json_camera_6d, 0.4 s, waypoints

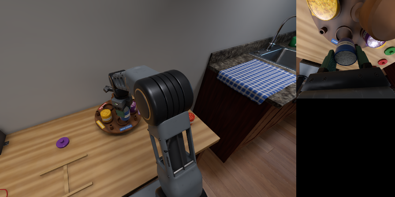R -123 61 701, 0 75 66, 38 -61 70, 54. Base. Camera 660, 0 -75 -66
{"arm": {"position": [-0.123, 0.061, 0.701], "rotation": [-0.925, -0.249, 0.285, 0.379, -0.611, 0.695], "gripper": 0.054}, "base": [0.000, 0.000, 0.000]}

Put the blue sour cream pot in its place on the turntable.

{"arm": {"position": [-0.139, 0.064, 0.710], "rotation": [-0.930, -0.245, 0.273, 0.367, -0.612, 0.700], "gripper": 0.045}, "base": [0.000, 0.000, 0.000]}
